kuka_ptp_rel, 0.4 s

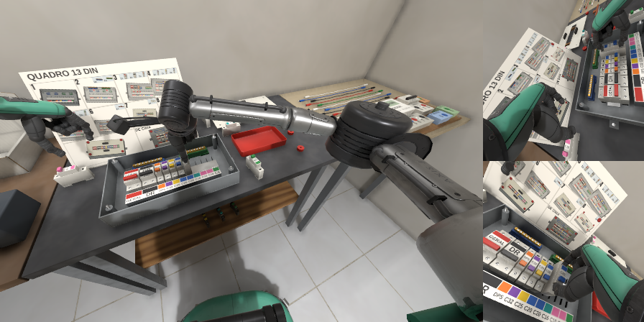R joints 91 14 -83 95 50 -80 67, 518 97 95, 0 0 -100, 97 26 0, 23, tips 16 20 124, 15 73 125, 6 45 62, -10 43 56, -22 42 51. L joints 98 80 -81 98 102 -63 -18, 525 355 152, 0 0 -100, -82 58 0, 34, tips 15 -13 124, 15 -81 125, 6 -43 74, -10 -41 66, -21 -39 59. Torso joints 234. Base. Head -9 38. Camera 144 -13 426, 69 -12 -72, -15 -99 2

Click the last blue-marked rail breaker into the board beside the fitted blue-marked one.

R: PTP_REL {A1 -1.60, A2 -0.17, A3 -2.62, A4 -0.60, A5 -2.10, A6 2.53, A7 1.49}
R: GRIP(8.3)
L: GRIP(34.1)
